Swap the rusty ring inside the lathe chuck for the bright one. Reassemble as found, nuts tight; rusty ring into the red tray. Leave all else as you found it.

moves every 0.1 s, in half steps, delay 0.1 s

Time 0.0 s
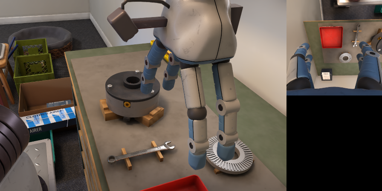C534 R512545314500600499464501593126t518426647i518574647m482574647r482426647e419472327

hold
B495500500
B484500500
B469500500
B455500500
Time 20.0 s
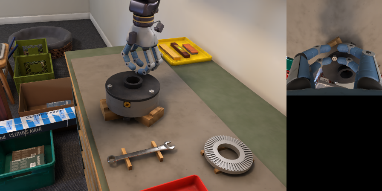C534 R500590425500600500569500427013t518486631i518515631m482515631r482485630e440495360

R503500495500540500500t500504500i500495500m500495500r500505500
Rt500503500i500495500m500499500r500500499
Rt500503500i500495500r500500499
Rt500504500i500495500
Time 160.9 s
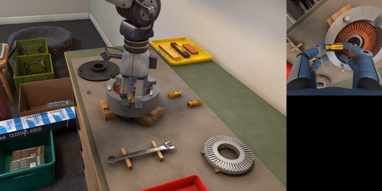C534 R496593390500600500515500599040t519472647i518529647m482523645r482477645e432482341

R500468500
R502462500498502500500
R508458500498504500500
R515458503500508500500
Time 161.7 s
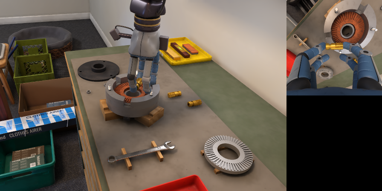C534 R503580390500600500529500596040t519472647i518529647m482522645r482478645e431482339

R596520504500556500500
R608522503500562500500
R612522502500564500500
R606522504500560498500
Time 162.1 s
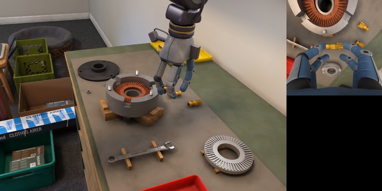C534 R525584391499600500566501575040t519472647i518529647m482522645r482478645e446491344

R589528503500550498500
R570536502500542498500
R554546502500532498500
R541556500500524498500
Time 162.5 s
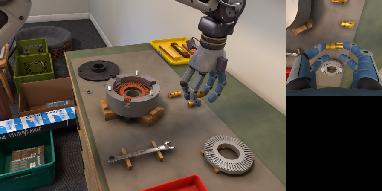C534 R543591392500600499589501546040t519472647i518529647m482522645r482478645e461504348

R527568500502516500500
R516572500502508500500
R508558500500504498500
R502538501
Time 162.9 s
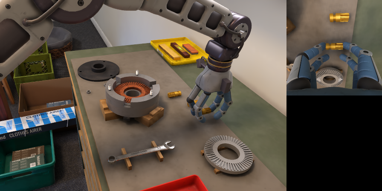C534 R548606392500600500593500536040t519472647i518529647m482522645r482478645e469513350

R498518500
hold
hold
R500500500500500500500
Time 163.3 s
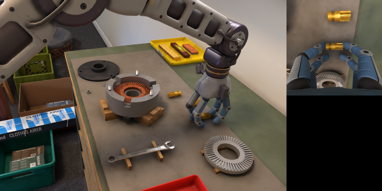C534 R548609392501600500593499536040t519472647i518529647m482522645r482478645e470514351

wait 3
Rt500504499i500494499
R500502500500498502500t500502500i500498500
Rt500499500i500501500
Rm500501500r500499500
Rt500499500m500502500r500498500
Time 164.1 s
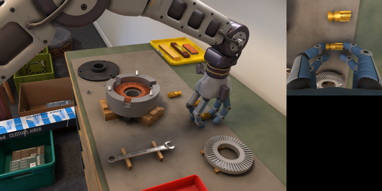C534 R549609392500600500593500536041t519472647i518529647m482522645r482478645e470514351

Rt500499500i500502500
Rt500498500i500504500m500503500r500497500
Rt500494499i500508500m500508500r500492500
Rt500492500i500511501m500510501r500490501
R500498500t500498500i500506501m500504501r500496501
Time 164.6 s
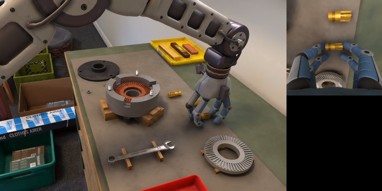C534 R548609392500600500593500537046t519468647i518531646m482526646r482474645e470514351

R500484500t500499500i500508501m500504501r500496501
R496466501t500497500i500508500m500506500r500494500
R488438503500496500500t500493500m500510500r500490500
R479420505500492500500t500490500i500507499m500512500r500488500
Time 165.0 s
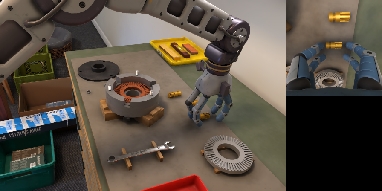C534 R548605392500600500593500537060t519464647i518540647m482533647r482467646e469513351

R463420509500490500500t500489500i500508500m500512500r500488500
R448434515498486500500t500489500i500510500m500512500r500488500
R432446518498482500500t500489500i500511500m500512500r500488500
R414458520500476502500t500489500i500512500m500512500r500488500
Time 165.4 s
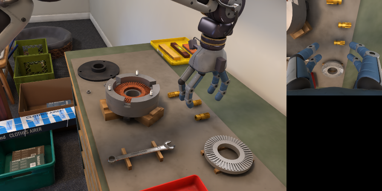C534 R540589394500600500590500544082t519451647i518549647m482547647r482453647e461504349

R395470525500472502500t500488500i500512500m500512500r500488500
R383478528500470500500t500491500i500512500m500512500r500488500
R381482528500468500500t500492500i500512500m500512500r500488500
R389484527500470502500t500490500i500511499m500511500r500488500
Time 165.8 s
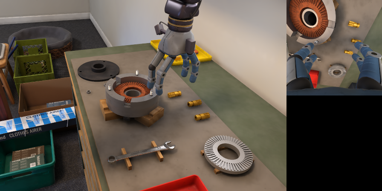C534 R518582399500600500579500561110t519437647i518563647m482562647r482439647e445491347

R411492523500476502500t500490499i500511497m500511498r500489498
R432502516500480502500t500488496i500510495m500510496r500490496
R453520511500486502500t500488494i500511494m500511495r500490495
R471532507500492500500t500487493i500512493m500512493r500488493
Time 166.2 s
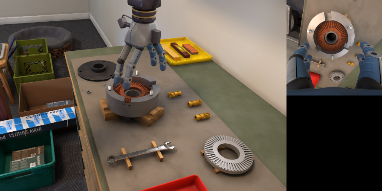C534 R498580404500600500566500575126t519425646i518577645m482575645r482425645e432484346

R484536504t500488492i500512492m500512492r500488492
R492532502t500487491i500513492m500512492r500487492
R498520500t500490491i500512492m500512492r500488492
Ri500507496
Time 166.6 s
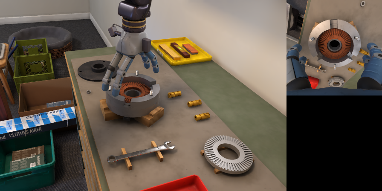C534 R494587405500600500563500578126t519410636i518591636m482589637r482411637e432484347

Rr500496497
hold
hold
R500500500500498500500
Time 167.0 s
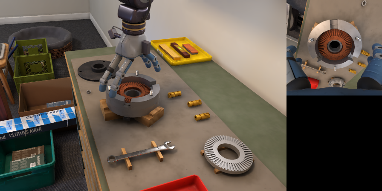C534 R494588405500600500563500578126t519403630i518598632m482597632r482403632e432485347

hold
hold
R500510502
R500520502
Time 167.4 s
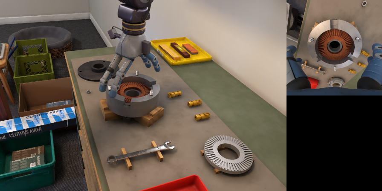C534 R494588405500600500562500578126t519403630i518598632m482597632r482403632e432485347

R502526501
R500526500
R500526500
R500520500t500501501i500500499m500498501r500502501
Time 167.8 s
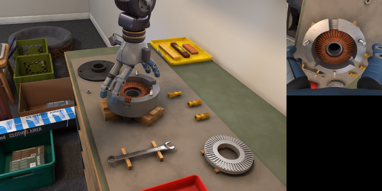C534 R494594405500600500562500578126t519403630i518598632m482597632r482403632e433486349

R500512500t500504504i500496501m500494503r500506503
R500504500500502500500t500508507i500493504m500491506r500509506
Rt500510508i500490506m500490507r500511507
Rt500511508i500489508m500489508r500511508
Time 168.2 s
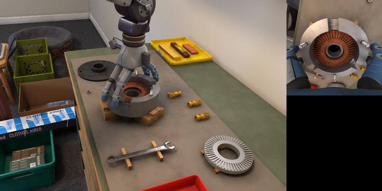C534 R494596405500600500563500578126t519409635i518593634m482591636r482410636e434487349

Rt500511508i500489508
Rt500505503i500495504m500497502r500501501
R500502500500498500500t500506502i500488505m500484507r500514506
Rt500516506i500474509m500469511r500529510
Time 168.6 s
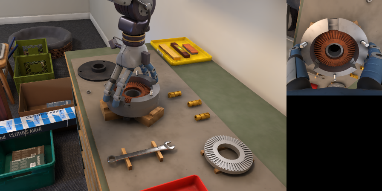C534 R494596405500600500563500578126t519414640i518588639m482589638r482412638e434486349

Rt499523508i500463511m500458512r500541512
Rt499523508i500465510r500540511
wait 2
R500494500
R500484500
R500470500
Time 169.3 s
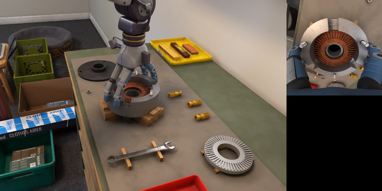C534 R494596405500600500563500578126t519417640i518584639m482585640r482415639e434486349

R500456500
R500450500i500464510m500460511
R500444500
R500442502
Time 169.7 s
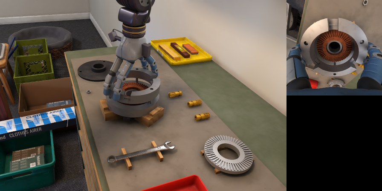C534 R494589405500600500562500578126t519417640i518584640m482585640r482415639e432485348

R501448504500498500500
R502456510
R504462516
R508472527
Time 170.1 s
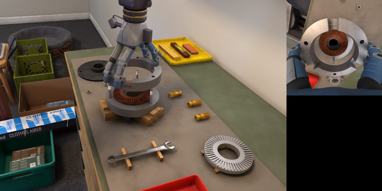C534 R494580407500600500562500579126t519417640i518584640m482585640r482415639e430484346

R513484538
R517492555
R521500571
R528504590
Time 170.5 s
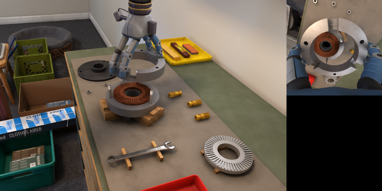C534 R498579417500600500562500579126t519417640i518584640m482585640r482415639e434487351

R531506604
R531508606
R530508598
R528512584
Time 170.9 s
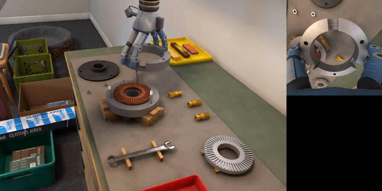C534 R504582439499600499562501579126t519417640i518584640m482585640r482415639e443501367

R523520571
R518530557
R515538546
R510548535
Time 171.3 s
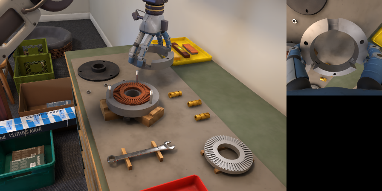C534 R509590453500600499562501579126t519417640i518584640m482585640r482415639e449518380

R508556527
R504558518
R502554508
R500536502
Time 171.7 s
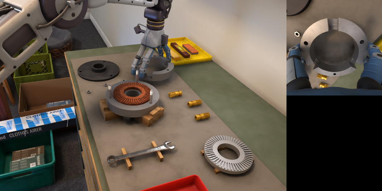C534 R510605458500600499562501579126t519417640i518584640m482585640r482415639e452528385

R500518500
R500502498
R500500498
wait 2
R500502498
hold
R500492500
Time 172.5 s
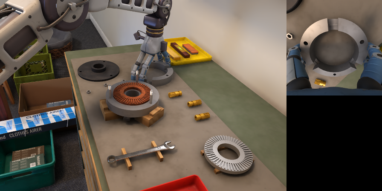C534 R511609459500600500562500579126t519416640i518584640m482585640r482415639e453529386

hold
R500492500
hold
hold
hold
R500490500
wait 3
R500492500t499520507i500469509m500465510r500535510
R500500500t500509504i500486506m500485507r500515507
Rt500499500i500500501m500500501r500500501
R498500499i500501500m500501500r500500501
Rt500500499i500500499r500501500
R500502498499498502500t500500499i500499500m500499500r500501500
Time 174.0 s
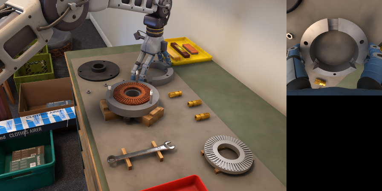C534 R511609459500600500562500579126t519414639i518587639m482588638r482412638e453529386

Rt500499498i500500499m500500499r500499498
R500502500500500500500t500493495i500506497m500505496r500494496
Rt499489492i500512493m500510493r500489493
Rt499491494i500512493r500491495
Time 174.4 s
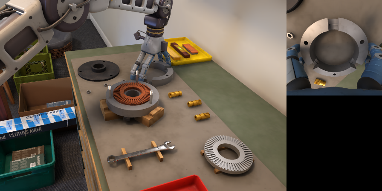C534 R511609459500600500561500579126t519410635i518590636m482590636r482409635e453530386

Ri500506497m500505497r500496498
R500496500i500500499
R500484500
R500464498t500504503i500499500m500497502r500502501
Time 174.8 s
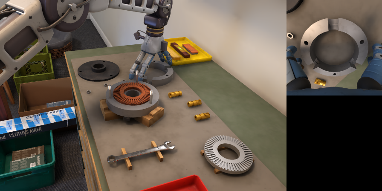C534 R511608459500600500561500579126t518403631i518597632m482597632r482403632e453530386

R499438496t500507506i500497502m500493504r500506503
R498420490500502500500t500510508i500494503m500490506r500509505
R493420479500506500500t500511508i500491506m500489507r500510507
R490426467500510500500t500511508i500489508m500489508r500511508
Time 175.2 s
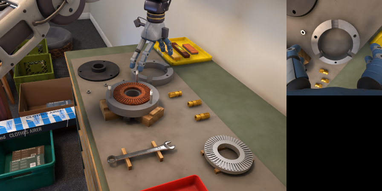C534 R510594457500600500562500578126t518411637i518592635m482590636r482409636e452526384

R485440454500514500500t500511507i500489508m500489508r500512508
R482454441498518500500t500510506i500488508m500489507r500512508
R476466424498522500500t500509503i500488506m500488504r500512505
R472478408500526500500t500507502i500488504m500488503r500512503
